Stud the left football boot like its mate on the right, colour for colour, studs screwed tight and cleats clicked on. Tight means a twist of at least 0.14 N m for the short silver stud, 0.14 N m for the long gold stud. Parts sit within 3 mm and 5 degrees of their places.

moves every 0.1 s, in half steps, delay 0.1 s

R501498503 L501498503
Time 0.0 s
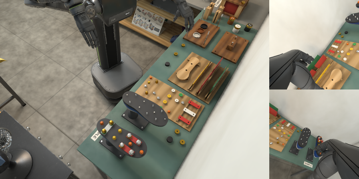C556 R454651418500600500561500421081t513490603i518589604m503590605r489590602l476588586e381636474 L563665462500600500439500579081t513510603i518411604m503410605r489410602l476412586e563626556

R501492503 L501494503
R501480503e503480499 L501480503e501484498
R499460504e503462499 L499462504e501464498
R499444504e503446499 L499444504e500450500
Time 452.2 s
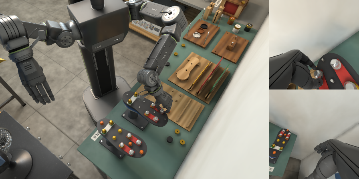C556 R429635339500600500553500415081t513490603i518589604m503590605r489590602l476588586e362620402 L536704356500600500412500547014t513479605i513442606m506463562r492466556l482467550e546637434

Lt500494500i500507500
Lt500494500i500507500
L501500504500502500500t500494500i501507500
Lt501491497i502510497r500500499
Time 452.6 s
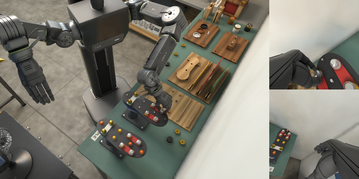C556 R429635339500600500553500415081t513490603i518589604m503590605r489590602l476588586e362620402 L536704356500600500412500547007t513475605i513447606m506463562r492466556l482467550e546637434

L501500504500504500500t502477490i504524489m500500498r500500498l500500499
L501500504500510500500t505465481i507535478m500500497r500500497l500500498
L501498504500518500500t506462478i507537475
L501498504500524500500i507536476m500500497r500500498l501500498e510494512
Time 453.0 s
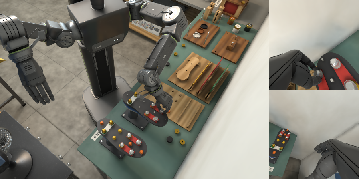C556 R429635339500600500553500415081t513490603i518589604m503590605r489590602l476588586e362620402 L536705356500600500413500550004t512473604i514449605m506463560r492466553l482467548e547637434

L501498504500528500500r500500498l501500498
L502498506500528500500m500500497r500500498
L502498506500528500500r500500498l500500498
L504498505500528500500
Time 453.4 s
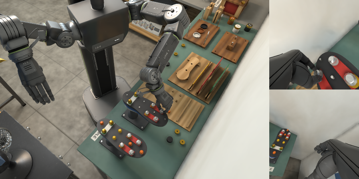C556 R429635339500600500553500415081t513490603i518589604m503590605r489590602l476588586e362620402 L536704357500600500422500563004t514472604i513449605m506463557r492466551l483467546e549636437

L504498505500528500500t503464479m500500498r500500498l500500498
L503498503500528500500
L503498503500528500500
L503498503501528502500m500500498r499499499l500499499
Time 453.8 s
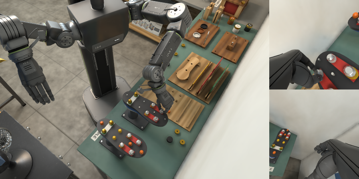C556 R429635339500600500553500415081t513490603i518589604m503590605r489590602l476588586e362620402 L536704357501600500433500574003t517472604i513449605m506463555r492467549l483467544e552637439

L503498503500528503500
L503498503498526501500
L501498502498528501500t498464479m500499499r500499499l500499499
L501498502500528500500e512502511
